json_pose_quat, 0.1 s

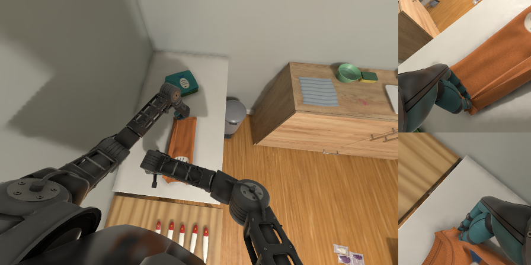R 197 229 45, 16 -40 -90, -34 83 -44, 0, tips 14 39 125, 22 51 126, 4 51 125, -13 47 121. L 501 323 38, -17 40 -90, -34 83 43, 0, tips 15 -39 124, 20 -53 126, 3 -45 124, -12 -47 122. Base. Camera 209 26 834, 32 17 -93, 47 -88 0
{"right": {"position": [0.197, 0.229, 0.045], "rotation": [0.042, -0.189, 0.956, -0.220], "gripper": 0.000, "thumb": [0.014, 0.039, 0.125], "index": [0.022, 0.051, 0.126], "middle": [0.004, 0.051, 0.125], "ring": [-0.013, 0.047, 0.121]}, "left": {"position": [0.501, 0.323, 0.038], "rotation": [0.047, 0.189, -0.956, -0.218], "gripper": 0.000, "thumb": [0.015, -0.039, 0.124], "index": [0.020, -0.053, 0.126], "middle": [0.003, -0.045, 0.124], "ring": [-0.012, -0.047, 0.122]}, "base": [0.000, 0.000, 0.000]}

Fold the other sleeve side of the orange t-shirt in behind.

{"right": {"position": [0.196, 0.231, 0.043], "rotation": [0.042, -0.189, 0.956, -0.219], "thumb": [0.019, 0.075, 0.107], "index": [0.018, 0.029, 0.115], "middle": [0.004, 0.041, 0.120], "ring": [-0.013, 0.048, 0.121]}, "left": {"position": [0.503, 0.313, 0.032], "rotation": [0.046, 0.189, -0.956, -0.218], "thumb": [0.020, -0.072, 0.107], "index": [0.019, -0.032, 0.117], "middle": [0.005, -0.039, 0.120], "ring": [-0.012, -0.048, 0.122]}}
